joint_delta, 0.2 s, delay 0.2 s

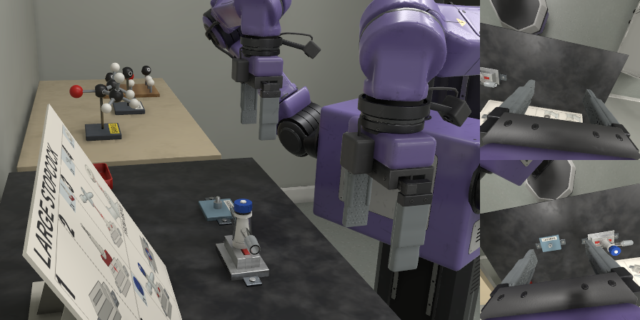R joints 162 40 62 109 6 -120 128, 342 -137 182, 0 0 -100, 47 88 0, 94. L joints 154 17 25 69 12 -112 25, 541 235 172, 0 0 -100, 48 88 0, 94. Torso joints 545. Base. Camera 1044 522 444, -67 -67 -32, -71 70 3

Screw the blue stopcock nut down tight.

done
